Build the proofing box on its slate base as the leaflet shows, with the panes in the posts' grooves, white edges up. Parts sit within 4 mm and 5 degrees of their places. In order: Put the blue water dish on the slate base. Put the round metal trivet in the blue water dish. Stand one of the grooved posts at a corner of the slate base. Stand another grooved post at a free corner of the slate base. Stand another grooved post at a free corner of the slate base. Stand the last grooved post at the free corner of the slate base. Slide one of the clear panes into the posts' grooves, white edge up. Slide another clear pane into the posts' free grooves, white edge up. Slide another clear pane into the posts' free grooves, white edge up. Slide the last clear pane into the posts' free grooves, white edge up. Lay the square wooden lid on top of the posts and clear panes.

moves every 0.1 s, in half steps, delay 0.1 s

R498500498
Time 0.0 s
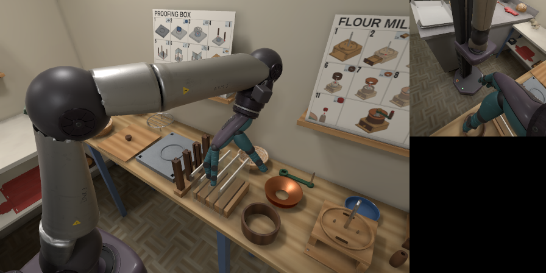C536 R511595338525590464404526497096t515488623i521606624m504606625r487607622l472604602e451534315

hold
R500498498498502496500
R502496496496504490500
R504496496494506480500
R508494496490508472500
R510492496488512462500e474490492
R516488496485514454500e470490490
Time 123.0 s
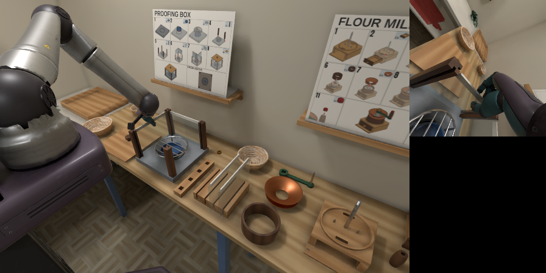C536 R427638468520589541425487564005t515532624i516561625m506543574r490540566l479539560e390523420

R510426488
R524414474e500434478
R551434447e522454490
R577464423e544486505
R597490405e568510517
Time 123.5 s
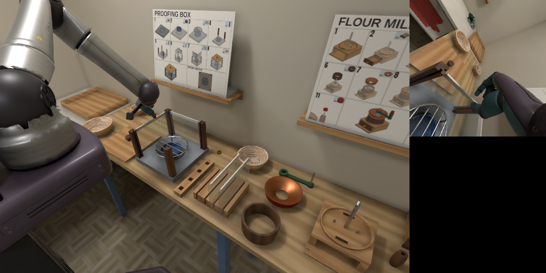C536 R430625465520589541425487564007t515531624i516562625m506543574r490540566l479539560e390513417

R603502399e582526521
R603504397502500502500e590530521
R603504395e596538519
R603504395e602542515
R605504397500498500500e604544511
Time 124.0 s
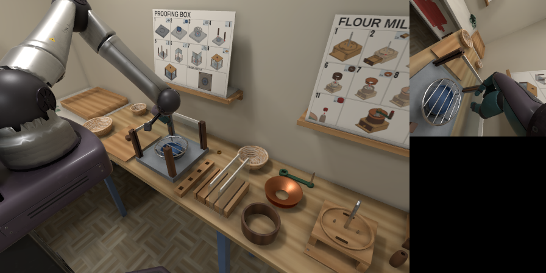C536 R453624443519589542425486564007t515531624i516562625m506543574r490540566l479539560e406517421

R605504397e610546503
R605504397e616548495
R605504395e614548489
R603504397500500502500e626532475
R603504395e640516456
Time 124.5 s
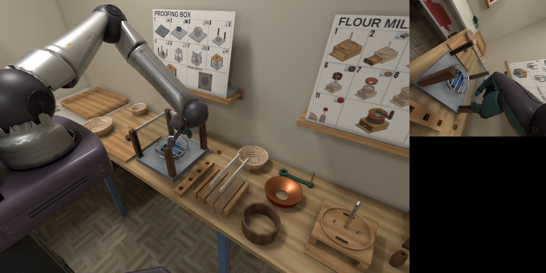C536 R474625421519589542424486564007t515531624i516562625m506543574r490540566l479539560e429526421

R603504397e647496438
R603504395502498500500e647490424
R603504397e637494416
R603504397e621504417
R597508403e609502411
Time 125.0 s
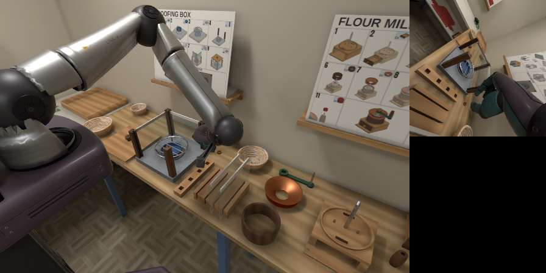C536 R496627400518588543424485563007t515531624i516562625m506543574r490540566l479539560e458527409

R573522425e583512427
R547534451
R520532476
R506522490
hold
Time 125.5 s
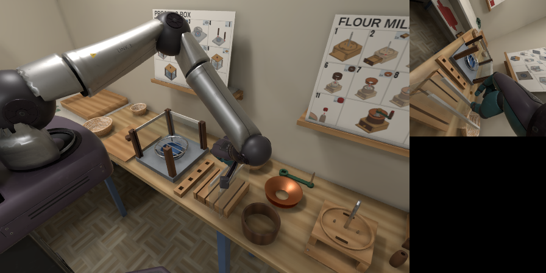C536 R508631388518589543424485563007t515531624i516562625m506543574r490540566l479539560e475530396

R498504498
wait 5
R498498500
R496498502
hold
hold
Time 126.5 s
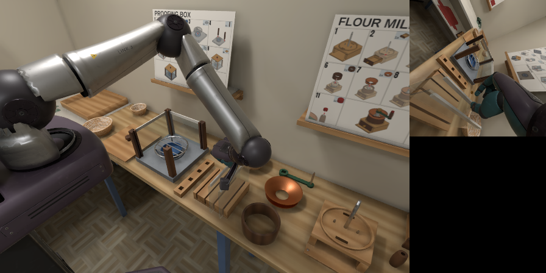C536 R508633388518589543424485563007t515531624i516562625m506543574r490540566l479539560e475531395

hold
hold
R498510500t500503499i500497499
R496520500t501507498i501493498m500500498r500500498l500501498
R496536500t500502500i500498500m499500500r500500499l500501500
R498542500t500504499i500497499m500500499r500500499l500500499
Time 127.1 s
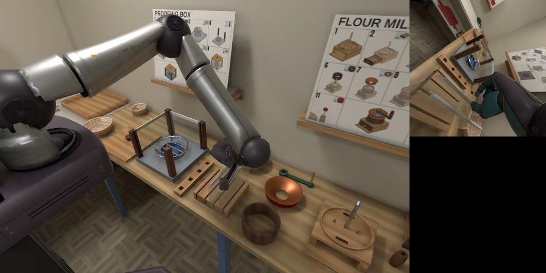C536 R508633388518589543424485563004t515533624i516560625m506543574r490540566l479539560e475532395

R498544498t501507498i501494498m500500497r500500497l501500497
R498540498t500499500i500501500m500500501r500500501l501500501
R498526498t500501500i500499500m500500501r500500501l500500501
Rt500504499i500495499m500500497r500501498l500501498
Rm500500497r500500497l501500497
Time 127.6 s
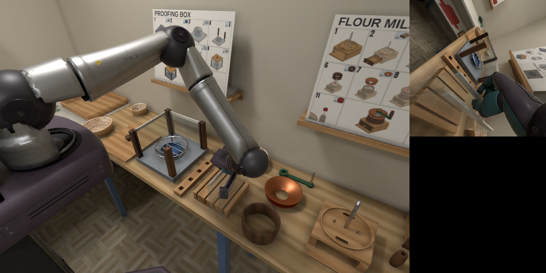C536 R507642389518589543424485563000t515537623i516557624m506543573r490540565l479539559e477538394

Rt501506498i501494498m500500497r500500497l501501498
Rm500500497r500500497l500500498
Rt501507498i501494498l500500498
Rm500500497r500500497l500500498
Rm500500497r500501497l500501498
Ri501493498m500500497l500501498
Rm500500497l500501498
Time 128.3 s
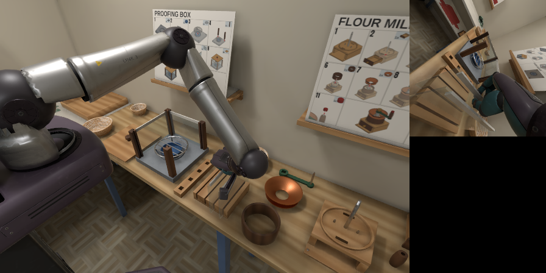C536 R507643389518589543424485563000t515539622i517554624m506544566r490541558l479540553e477538394

Rt501507498m500501498r499501499
hold
R498490500
R498470500t501508498i501493497m500501499r500501499
R498442500
R498414500
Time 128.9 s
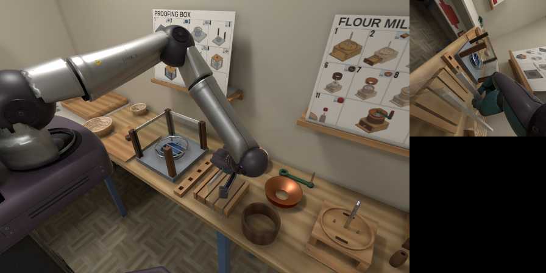C536 R507641389518589543424485563000t515539623i517554624m506545563r490542556l478541551e477537394

R486402514e466432522
R466402536
R447412561
R431422579
R425426585
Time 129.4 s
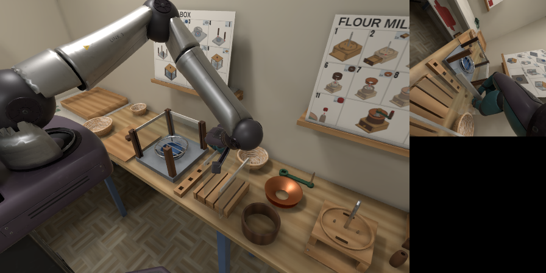C536 R504623393518589543424485563000t515539623i517554624m506546563r490543556l478541551e469522400

R423430589
R423430589
R423430589500500502500e392426523
R423430587e390428515
R423430587e388430507
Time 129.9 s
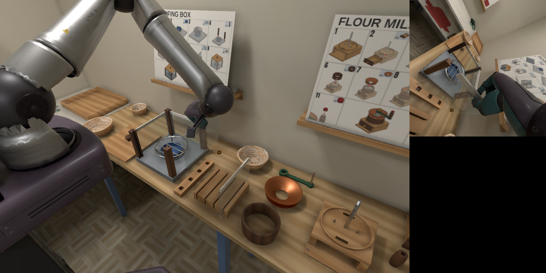C536 R487607414518589543424485563000t515539623i517554624m506546563r490543556l478541551e448505407

R425430587
R425432585
R435450575
R451480555
R472504530
